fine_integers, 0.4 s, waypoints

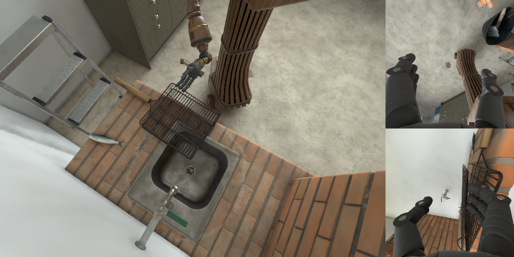R 294 -534 87, 65 -74 16, 0 -21 -98, 71, tips 0 -45 145, 23 44 147, 0 44 147, -23 44 147. L 435 371 471, 0 0 -100, 0 -100 0, 126, tips 0 76 145, 23 -74 147, 0 -74 147, -23 -74 147. Camera 813 -616 874, -31 9 -95, 25 97 0
29427,-53405,8717,-7478,16335,-20218,7112,0,-4511,14492,2303,4373,14651,0,4371,14652,-2303,4361,14652,43475,37091,47078,31394,-1,11,12610,0,7575,14486,2303,-7410,14652,0,-7410,14652,-2303,-7410,14652

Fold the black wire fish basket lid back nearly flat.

29420,-52598,10117,-7434,13619,-21901,7060,0,-4502,14488,2303,4172,14652,0,4274,14652,-2303,4271,14652,43467,37063,47085,31394,-1,18,12610,0,7575,14486,2303,-7410,14652,0,-7410,14652,-2303,-7410,14652
